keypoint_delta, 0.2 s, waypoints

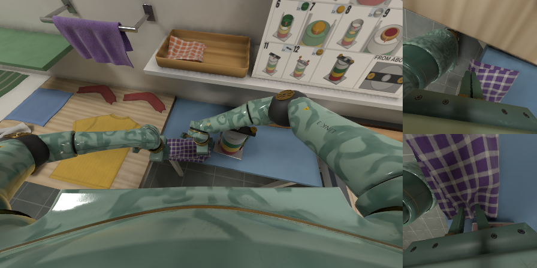R 20 648 261, 14 99 0, 4 -1 100, 24. L -175 642 225, 11 99 -1, 7 1 100, 2. Base. Camera 662, 0 88 48, 100 0 0

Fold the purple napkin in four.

R500503499500501496500501505 L500500500500500496500500505 B500500500
